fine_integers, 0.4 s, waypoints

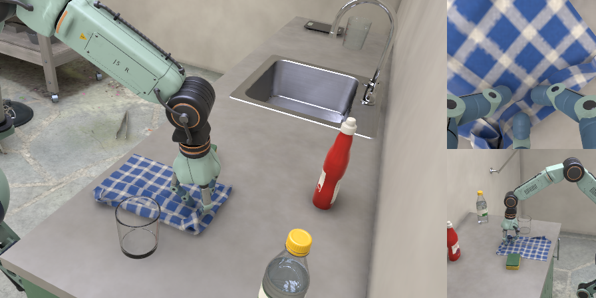R 533 186 931, 7 14 -99, 95 28 11, 23, tips 0 -20 146, 17 10 146, -17 10 147. Camera 759 -344 1469, -28 78 -56, 91 40 11
53317,18628,93121,-18557,-24910,-2423,2333,0,-1960,14621,1686,954,14626,-1736,998,14671

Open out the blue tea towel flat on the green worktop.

53317,18631,92421,-18564,-24907,-2441,2296,0,-1949,14621,1703,952,14623,-1702,953,14588
